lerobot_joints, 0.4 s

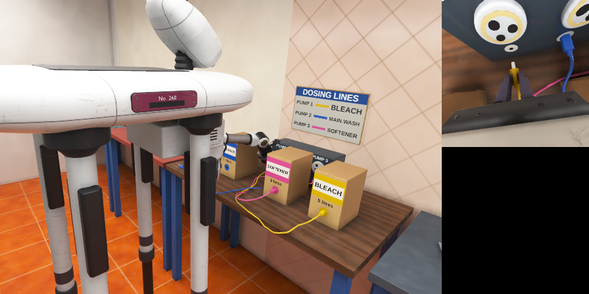R joints -61 89 95 80 106 51 -27, 928 214 68, 59 2 -81, 2 -100 -1, 16. Torso joints 676. Base. Camera -277 -638 624, 65 70 -30, 74 -67 5
{"j1.pos": -60.7, "j2.pos": 88.5, "j3.pos": 95.4, "j4.pos": 80.2, "j5.pos": 106.4, "j6.pos": 51.1, "j7.pos": -26.7, "grip.pos": 15, "t1.pos": 676.4, "forward.pos": 0.0, "left.pos": 0.0, "turn_left.pos": 0.0}

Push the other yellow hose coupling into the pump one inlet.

{"j1.pos": -59.8, "j2.pos": 88.0, "j3.pos": 95.2, "j4.pos": 78.1, "j5.pos": 105.2, "j6.pos": 50.6, "j7.pos": -23.8, "grip.pos": 0, "t1.pos": 676.4, "forward.pos": -0.1, "left.pos": 0.0, "turn_left.pos": 0.0}
